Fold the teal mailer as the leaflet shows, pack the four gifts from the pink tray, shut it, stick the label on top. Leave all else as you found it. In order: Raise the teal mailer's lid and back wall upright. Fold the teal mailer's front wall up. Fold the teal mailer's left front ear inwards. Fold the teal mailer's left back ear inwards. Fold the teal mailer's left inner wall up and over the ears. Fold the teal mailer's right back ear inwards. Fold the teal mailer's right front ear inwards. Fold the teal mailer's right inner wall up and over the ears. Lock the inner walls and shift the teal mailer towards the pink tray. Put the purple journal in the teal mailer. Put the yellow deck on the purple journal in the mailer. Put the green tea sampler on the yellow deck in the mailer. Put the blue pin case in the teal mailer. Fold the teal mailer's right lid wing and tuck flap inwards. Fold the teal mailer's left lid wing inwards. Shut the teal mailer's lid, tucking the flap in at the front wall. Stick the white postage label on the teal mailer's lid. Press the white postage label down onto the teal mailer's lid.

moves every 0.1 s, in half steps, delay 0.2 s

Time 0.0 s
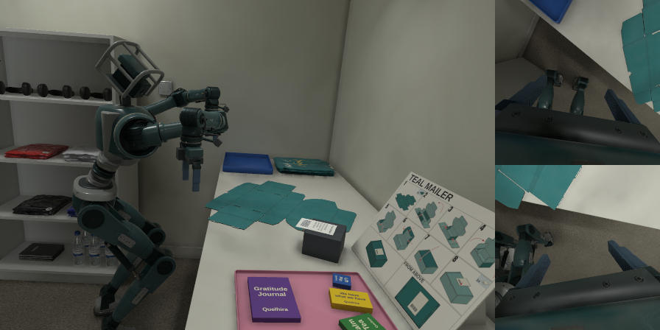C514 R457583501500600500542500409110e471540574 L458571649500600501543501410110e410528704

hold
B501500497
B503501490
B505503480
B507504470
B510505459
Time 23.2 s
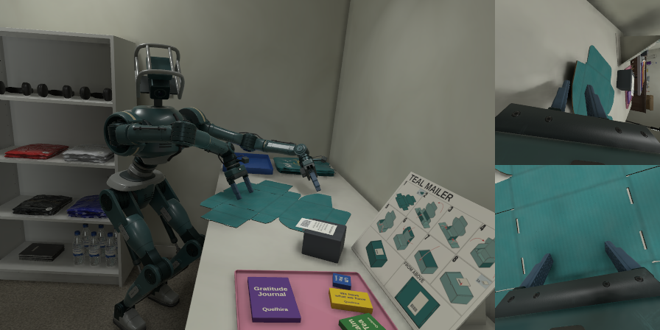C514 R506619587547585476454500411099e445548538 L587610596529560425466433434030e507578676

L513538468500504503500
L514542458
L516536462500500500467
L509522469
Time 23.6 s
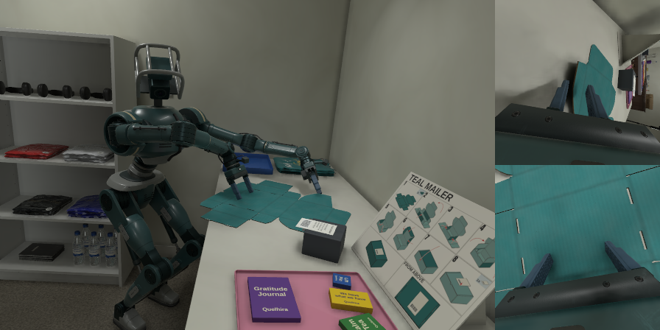C514 R506619587547585476454500411099e445548538 L588615591527560425466433434033e507578665

L502508479501500501500
L500496486
L500488486
L501496490
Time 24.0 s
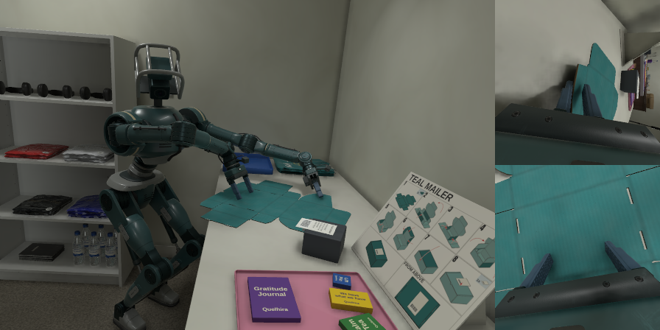C514 R506619587547585476454500411099e445548538 L589617586526560424466432435013e506575656

L504502496
L499484499499504493500
L489458506487512484500
L480438514480518477500e505524588
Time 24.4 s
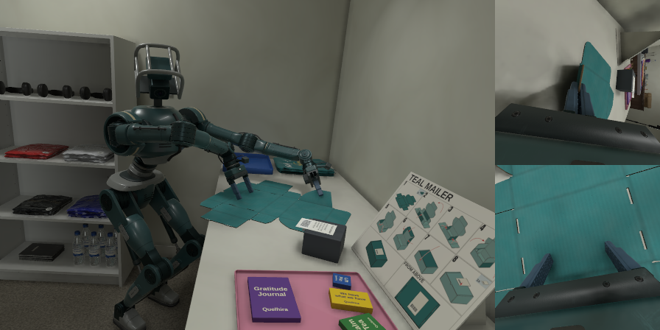C514 R506619587547585476454500411099e445548538 L588614584526560424466432435002e506576659

L476432518479520476500e502516579
L473436521480524477500
L469442522482528479500
L467450524483528480500
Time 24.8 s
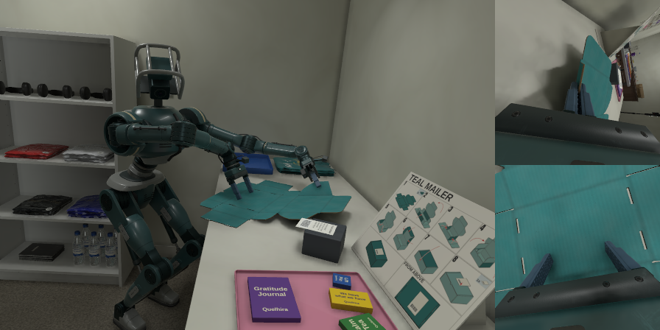C514 R506619587547585476454500411099e445548538 L583602586525544414448431450003e506581675

L466454525485528482500
L464456527486530480500
L463458528486530480500
L462466527487530479500
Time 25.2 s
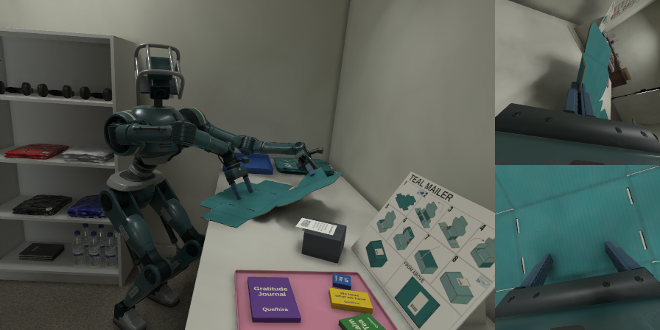C514 R506619587547585477454500411099e445548538 L576592590513530405429436470003e505584681

L462472527490528479500
L460478528492528477500
L460480528492528477500
L460484528493530476500
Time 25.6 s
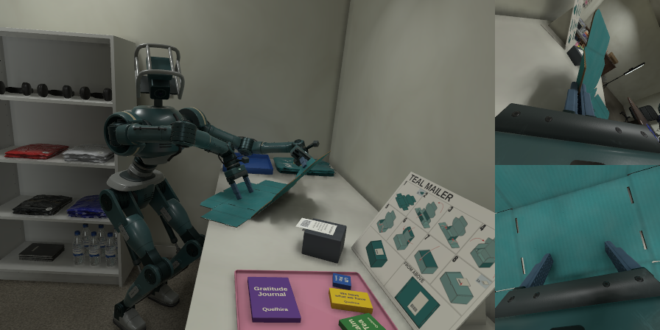C514 R506619587547585477454500411099e445548538 L567585596498521402415448491003e504586685

L460486528496530476500e500490514
L460492528502528476500
L457496528503526475500
L457498528506526475500
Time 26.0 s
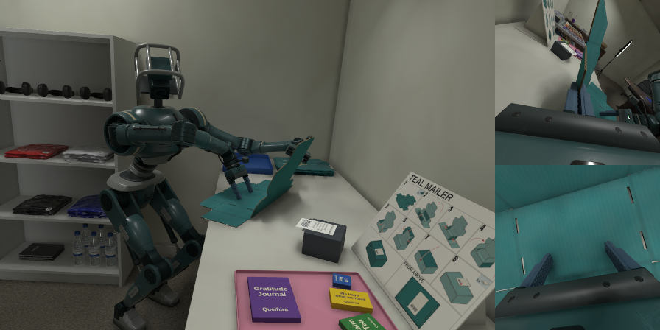C514 R506619587547585477454500411099e445548538 L559582601482518403407466511003e503586688

L457500528506526475500
L455504528507524473500
L450514529511524472500
L447522529514522475500
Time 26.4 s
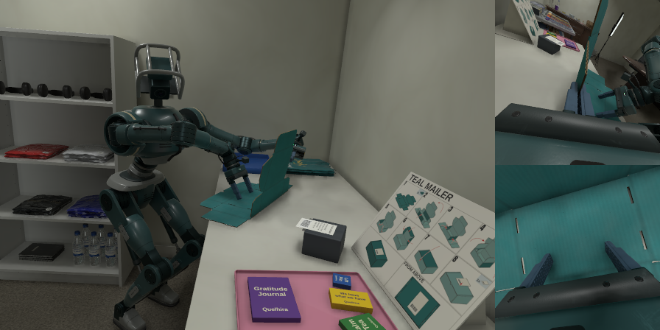C514 R506619587547585477455500411099e445548538 L550581606471525407404486526003e502586694

L447528529516522476500
L450544529517518486500e486496540
L455560525517512497500
L466570520517506506500
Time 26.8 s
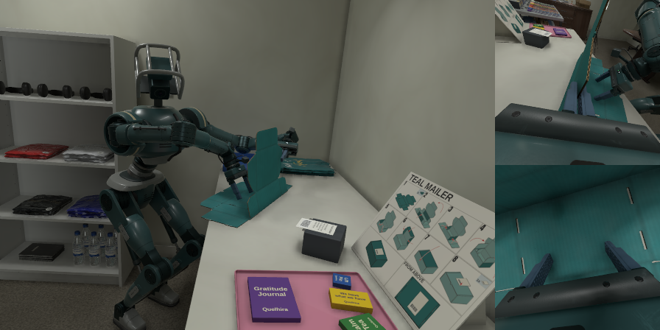C514 R506619587547585477455500411099e445548538 L540585612467537413407505538005e499586702

L484570510517504511500
L496564504514502514500
L497572503515502516500
L496566501514502514500
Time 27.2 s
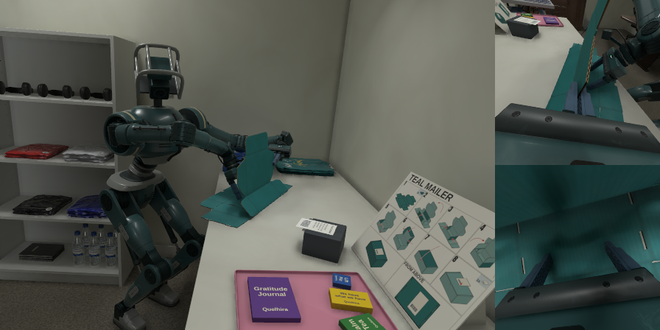C514 R506619587547585477455500411099e445548538 L534591615464541416409503541005e496587705

hold
hold
hold
hold
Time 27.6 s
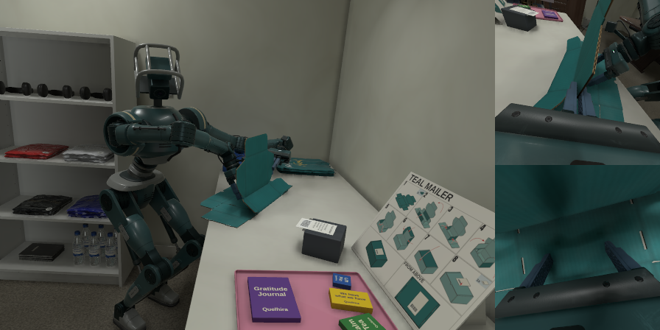C514 R506619587547585477455500411099e445548538 L533596615463541417409499541004e496588705

hold
hold
hold
hold
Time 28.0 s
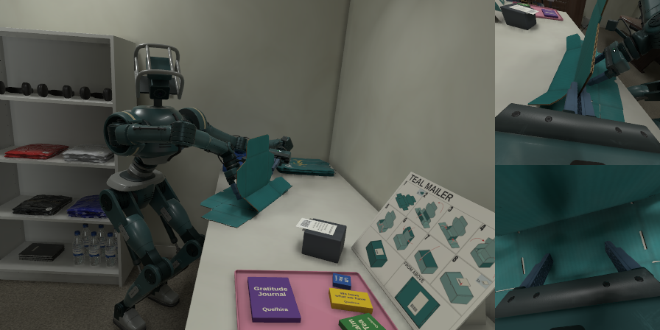C514 R506619587547585477455500411099e445548538 L534597615463542417409498541003e496589705

hold
hold
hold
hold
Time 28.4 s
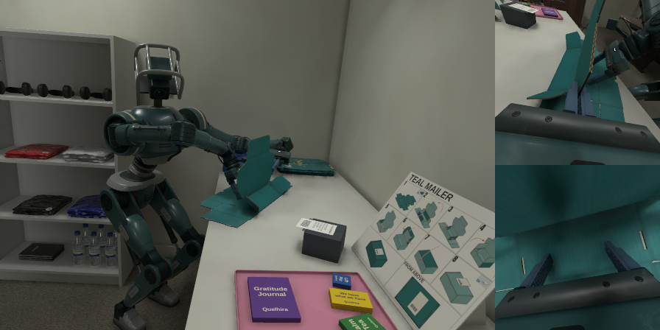C514 R506619587547585477455500411099e445548538 L533597615462542417409498541003e496589705

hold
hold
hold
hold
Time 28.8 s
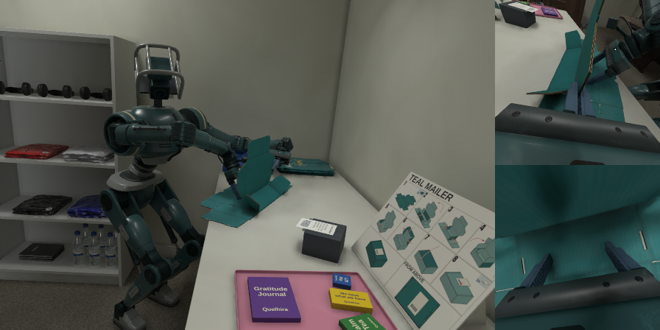C514 R506619587547585477455500411099e445548538 L533598615462542417409498541003e496589705

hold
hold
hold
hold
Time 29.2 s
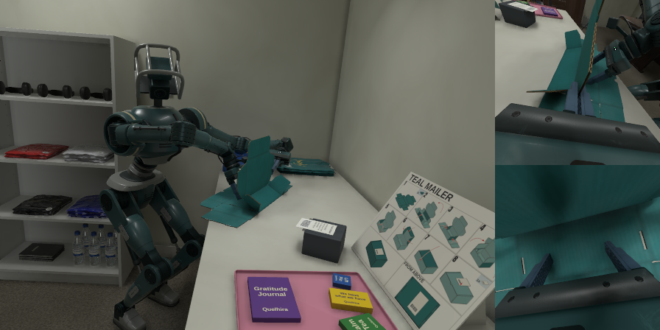C514 R506619587547585477455500411099e445548538 L533598615462542418409497541002e496589705

L510496496503502497500
L517476492500500489500
L509496497
L493532504506500503500
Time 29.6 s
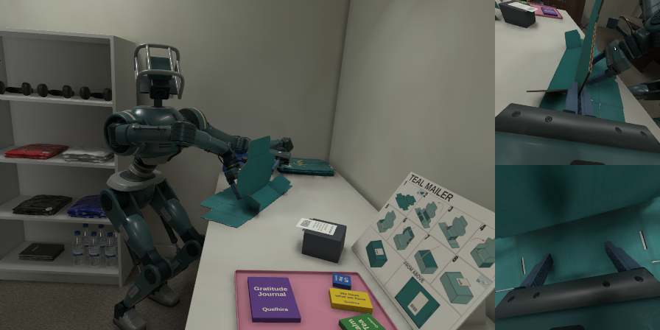C514 R506619587547585477455500411099e445548538 L534596615463542417409500541002e497588704

L489550506507500510500
L493552504508500511500
L493560504508502511500
L493568504511502511500
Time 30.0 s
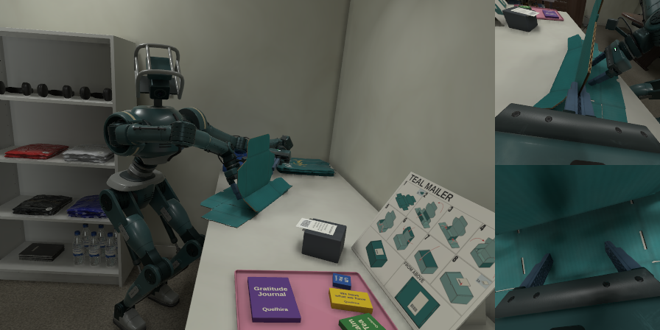C514 R506619587547585477455500411099e445548538 L534597615464542417408502540002e495589706

L494558503511502511500
hold
L500532500
hold
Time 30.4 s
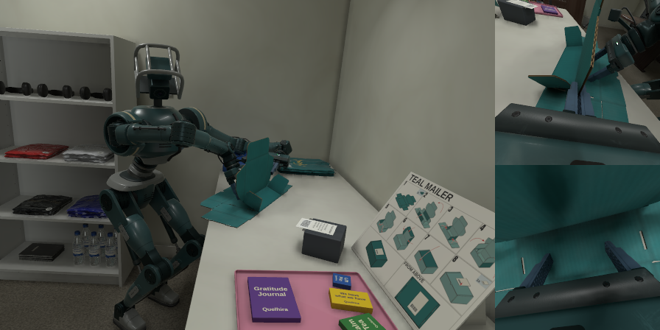C514 R506619587547585477455500411099e445548538 L533602616462542417409498541002e495591706

hold
hold
L510496493503502494500e507488496
L523462486497504483500e517476489
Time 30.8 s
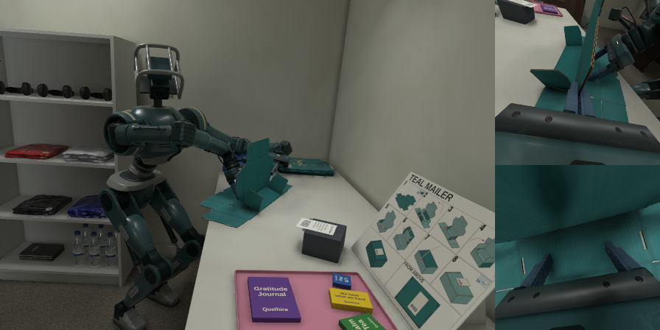C514 R506619587547585477455500411099e445548538 L533602616462542417409498541002e495591706

L541442476492502477500e526476472
L557450469492500477500
L572466462494498483500
L575484459497498491500
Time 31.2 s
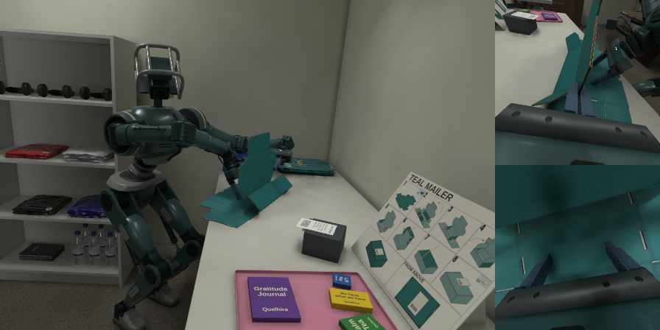C514 R506619587547585477455500411099e445548538 L538593613465542416410510543002e499586700

L554500469500502494500
L530506482501504496500
L517504489506500509500
L511502492514496523516
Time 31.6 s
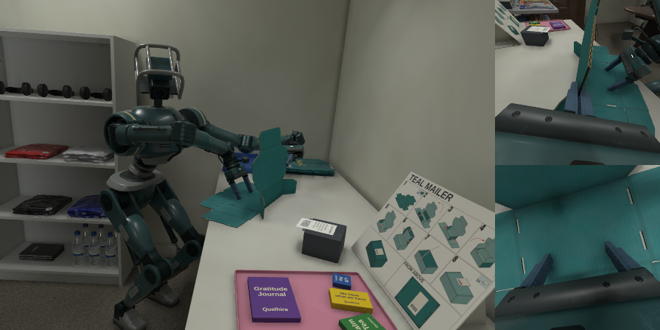C514 R506619587547585477455500411099e445548538 L550589607466542416412517544002e505582687

L511502492517492531500
L513502496518490530500
L518494516515490521500
L522484534514490514500
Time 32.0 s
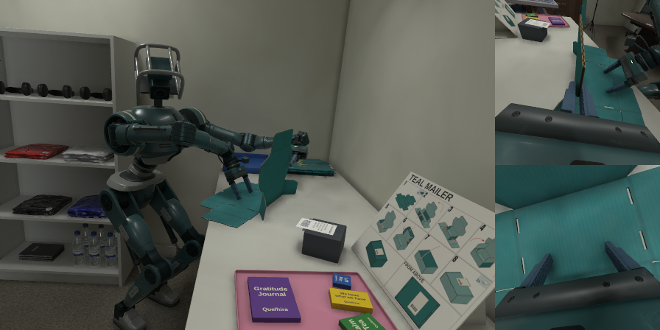C514 R506619587547585477455500411099e445548538 L552588606461543419409498542018e507578681

L522480543513488510500
R499526496503500506497 L514482543513490507482
R503502489504500510500 L483492542520496497500e493494555
R506478477507498516500 L446504539528504486500e481504580
